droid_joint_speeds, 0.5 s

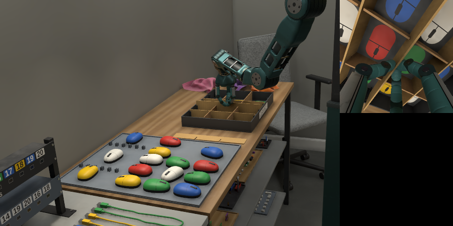R joints 11 27 79 -34 -81 -125, 552 -155 67, 2 -2 -100, -38 93 -3, 0, tips 0 -10 152, 7 4 151, -6 3 151. Torso joints 711. Base. Camera -669 1366 701, 69 -65 -32, -70 -71 -7

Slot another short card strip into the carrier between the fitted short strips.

[0.00, -0.01, -0.10, -0.01, 0.09, 0.06, 0.94, 0.000, 0.002, 0.000, 0.003, -0.002, 0.000, 0.000, 0.000, 0.000, 0.000, 0.000, 0.000, 0.000]
